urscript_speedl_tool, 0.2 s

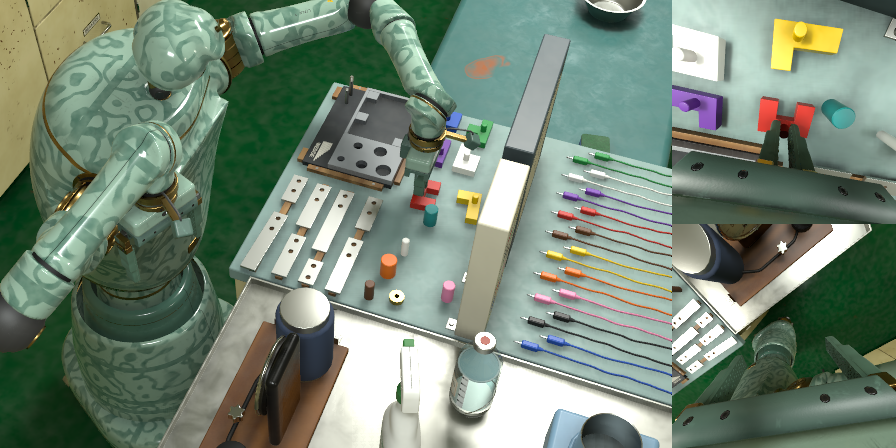R -233 1092 892, 0 100 0, -68 0 -74, 110. L 197 1328 1258, 1 100 0, -34 0 -94, 11. Base. Camera 1359, 2 75 66, 100 -2 0

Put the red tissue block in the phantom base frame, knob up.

speedl(in_tool([0.000, 0.000, 0.000, 0.00, 0.00, 0.00]), a=5) # right
rq_move(0) # right
speedl(in_tool([0.003, 0.003, -0.050, 0.00, 0.00, 0.00]), a=5) # left
rq_move(255) # left
set_base([0.000, 0.000, 0.00])
